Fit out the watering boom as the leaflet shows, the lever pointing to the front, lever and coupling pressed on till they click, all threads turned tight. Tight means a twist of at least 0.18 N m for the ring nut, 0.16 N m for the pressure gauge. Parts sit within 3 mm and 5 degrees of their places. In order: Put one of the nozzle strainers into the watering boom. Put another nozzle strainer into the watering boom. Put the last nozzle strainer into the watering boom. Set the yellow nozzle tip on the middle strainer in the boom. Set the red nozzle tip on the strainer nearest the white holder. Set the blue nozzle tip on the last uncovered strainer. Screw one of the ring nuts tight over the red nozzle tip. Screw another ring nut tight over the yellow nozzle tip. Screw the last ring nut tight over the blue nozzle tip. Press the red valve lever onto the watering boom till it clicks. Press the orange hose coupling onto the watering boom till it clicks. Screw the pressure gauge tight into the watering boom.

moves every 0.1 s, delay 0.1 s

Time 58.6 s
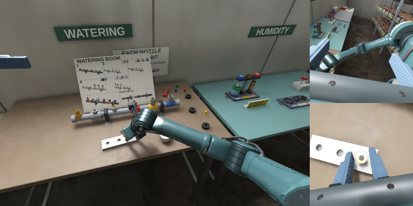C537 R469631364458580543572500569024e560596310 L445529301598506521521499402110e393592256

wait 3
R500498500
R501488502500501500500
R505477505500503500500
R517472515500506500500
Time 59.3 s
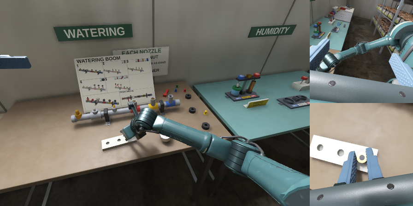C537 R470629364458580543572500569018e560595310 L445529301598506521521499402110e393592256

R529473525500510500500
R537474532500512500500
R539477534500512500500
R541479535500512500500
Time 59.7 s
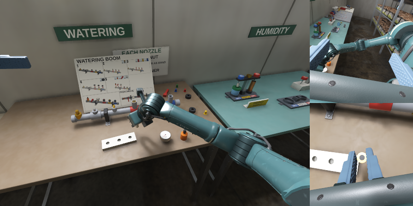C537 R482616375465580549582500558018e566589314 L445529301598506521521499402110e393592256

R542480535500513500500
R542480535500513500500
R541481535500512500500
R542482537500512499500
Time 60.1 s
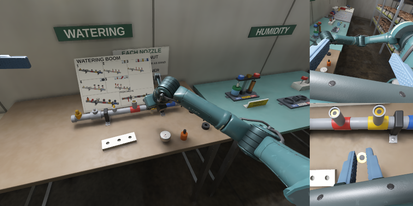C537 R499608390474580554591501542018e572583317 L445529301598506521521499402110e393592256

R540484536500512499500
R537487534501511500500
R533492531501510500500
R524499527500508499500
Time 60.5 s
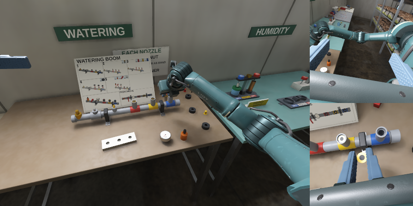C537 R516602404483580558596501527018e573578319 L445529301598506521521499402110e393592256

R516503522500507499500
R507504512
hold
R500500500
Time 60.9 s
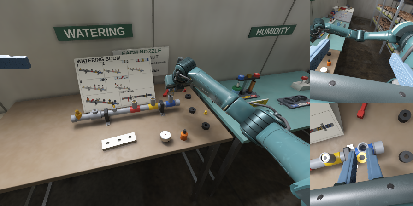C537 R522602412489580559598500519018e571576320 L445529301598506521521499402110e393592256

hold
R500500501
R499501508
R497502515
R496504516
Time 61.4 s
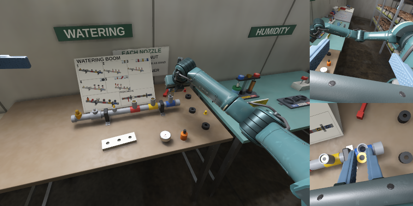C537 R521603413489580559598500519018e570576321 L445529301598506521521500402110e393592256

R497506513
R498507507
R500509503
R500511500
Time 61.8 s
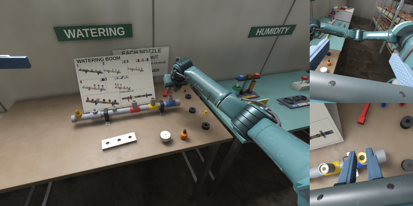C537 R520605418489580559598500519018e565574323 L445529301598506521521499402110e393592256

R500513500
R499513500
R500512500
R500510500
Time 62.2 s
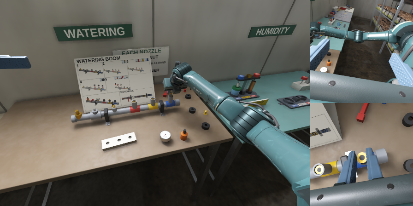C537 R520610418489580559598500519018e564576322 L445529301598506521521499402110e393592256

R501508500
hold
R500501500
R500500500
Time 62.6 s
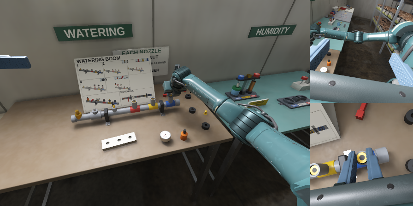C537 R520613419489580559598500519018e564577322 L445529301598506521521499402110e393592256

hold
R500500500500500500516
hold
hold
hold
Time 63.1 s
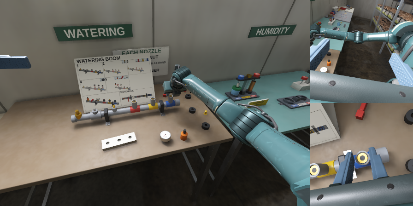C537 R520613418489580559598500519032e564577322 L445529301598506521521499402110e393592256

R501499499
R504492495500501501500
R510487490500502501500
R523490485500504500500
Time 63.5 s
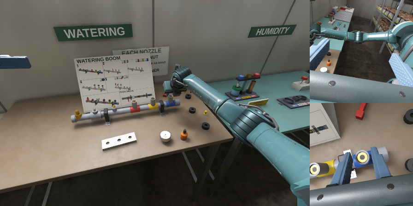C537 R521611417489580559598501518034e567577321 L445529301598506521521499402110e393592256

R536500483500506500500
R544509482500508500500
R546513483500508500500
R546516484501507500500e533510478
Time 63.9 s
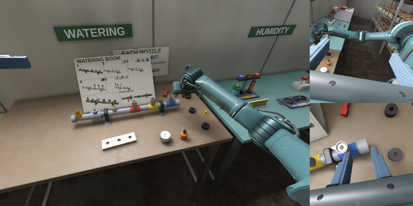C537 R534611411493580560599500511034e578580316 L445529301598506521521499402110e393592256

R546518485501507500500
R545520486500508500500
R544520488500508500500
R539521490500507500500
